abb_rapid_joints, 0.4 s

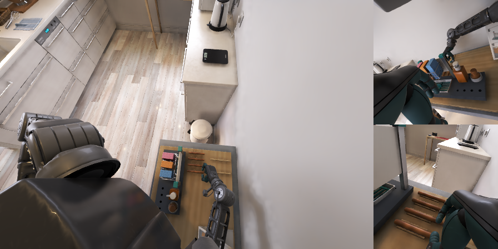R joints -16 10 -27 102 -147 57 159, 289 5 53, -28 24 -93, 70 71 -3, 10, tips 17 29 106, 18 63 108, 6 43 74, -10 40 66. L joints -41 56 -108 121 -102 -98 112, -149 163 243, 19 -9 -98, -97 11 -20, 52, tips 15 -13 125, 23 -81 126, 7 -80 125, -10 -40 66. Torso joints 707. Base. Camera 197 45 887, 25 30 -92, 77 -64 0
T_ROB_R: MoveAbsJ [-16.3,9.7,-26.9,102.3,-146.5,56.6,158.9], vmax, fine, tool0;
T_ROB_R: g_MoveTo 9.5;
T_ROB_R: Set_thumb [17.4,28.7,106.2];
T_ROB_R: Set_index [17.7,63.3,107.9];
T_ROB_R: Set_middle [6.2,43.1,74.4];
T_ROB_R: Set_ring [-9.9,40.0,66.3];
T_ROB_L: MoveAbsJ [-40.9,56.2,-108.5,120.7,-102.0,-98.2,111.8], vmax, fine, tool0;
T_ROB_L: g_MoveTo 52.0;
T_ROB_L: Set_thumb [14.8,-13.4,124.6];
T_ROB_L: Set_index [23.4,-80.5,125.6];
T_ROB_L: Set_middle [6.6,-80.3,125.1];
T_ROB_L: Set_ring [-9.8,-40.2,66.0];
Set_torso [707.0];
Set_base [0.0,0.0,0.0];

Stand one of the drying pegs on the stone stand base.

T_ROB_R: MoveAbsJ [-15.1,8.0,-26.8,94.0,-144.8,51.5,155.6], vmax, fine, tool0;
T_ROB_R: g_MoveTo 8.7;
T_ROB_R: Set_thumb [17.5,29.8,106.4];
T_ROB_R: Set_index [17.7,63.5,107.2];
T_ROB_R: Set_middle [6.1,43.4,74.0];
T_ROB_R: Set_ring [-9.9,40.0,66.6];
T_ROB_L: g_MoveTo 52.3;
T_ROB_L: Set_middle [6.5,-79.6,124.7];
T_ROB_L: Set_ring [-9.8,-40.2,65.8];
